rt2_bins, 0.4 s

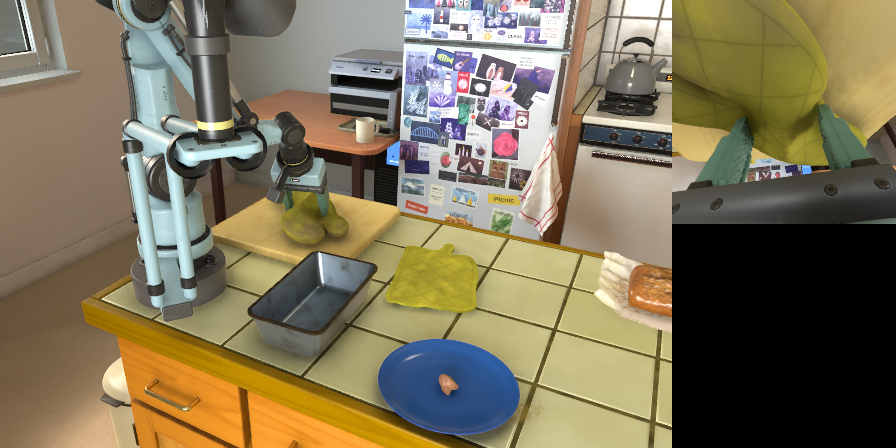R 280 121 54, 28 37 -89, -80 60 0, 65. Camera -87 -888 517, 36 83 -43, 92 -40 -1

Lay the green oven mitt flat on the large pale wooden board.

0 128 128 160 128 128 128 0
